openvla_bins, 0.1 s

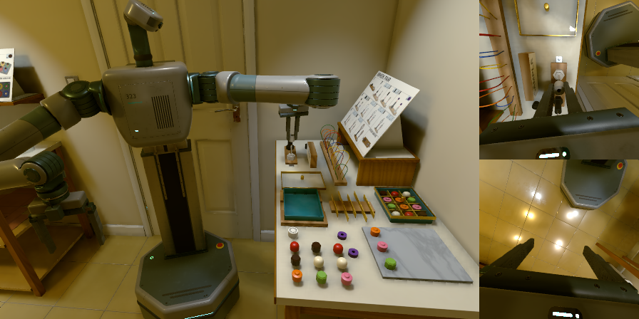R -484 251 801, 6 89 45, 98 -14 14, 128. L 254 -108 1308, 5 84 54, -100 7 -2, 25. Base. Camera 635, -6 -89 -45

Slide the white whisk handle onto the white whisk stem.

128 128 128 128 128 128 255 128 131 129 128 128 128 1 128 128 128
